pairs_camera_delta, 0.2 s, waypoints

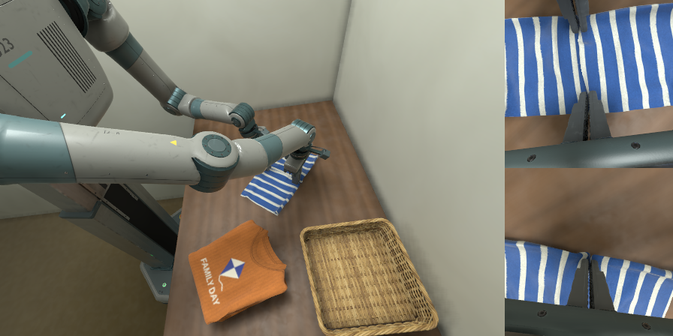R 173 47 890, 10 59 80, -55 70 -45, 4. L 61 -4 944, 38 69 62, -54 70 -46, 4. Base. Camera 764, -12 -61 -79

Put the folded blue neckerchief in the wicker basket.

R: position x=+0 y=+1 z=+1 rotation rx=+0.0 ry=+0.0 rz=+0.2 grip=+4 | L: position x=+0 y=+2 z=+3 rotation rx=+0.0 ry=-0.1 rz=+0.1 grip=+3 | base forward=+0 left=+0 turn_left=+0.0
